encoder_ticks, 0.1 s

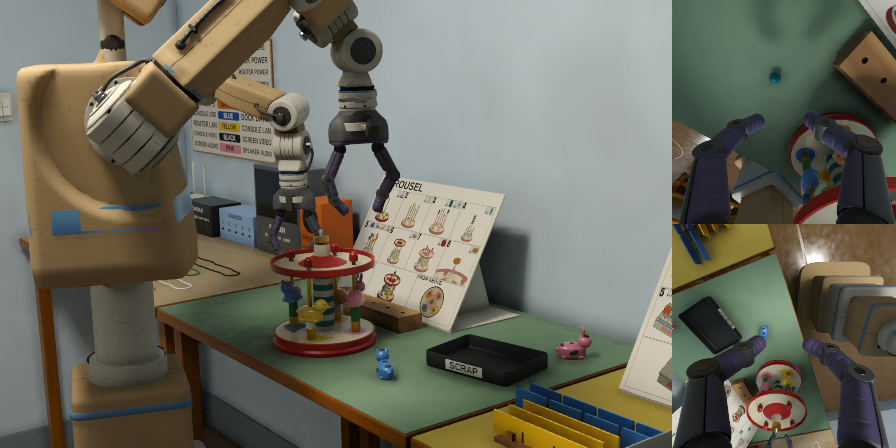R joints 135 6 -119 99 -60 40 5, 370 -108 1111, 0 0 -100, -100 4 0, 37, tips 0 -27 145, 0 27 146. L joints 107 55 -127 92 -66 9 -85, 384 443 917, -1 0 -100, 86 -51 0, 40, tips 0 28 146, 0 -28 146. Torso joints 550. Base. Camera -39 -1503 1356, 25 95 -18, 96 -26 -3
3588,2119,694,3174,1371,2504,2100,37,0,-27,145,0,27,146,3267,2675,602,3091,1293,2150,1076,40,0,28,146,0,-28,146,550,0,0,2048

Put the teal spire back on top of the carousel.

3588,2119,693,3174,1371,2504,2100,38,0,-27,146,0,28,146,3169,2679,612,3016,1356,2125,1021,40,0,29,146,0,-28,146,550,0,0,2048
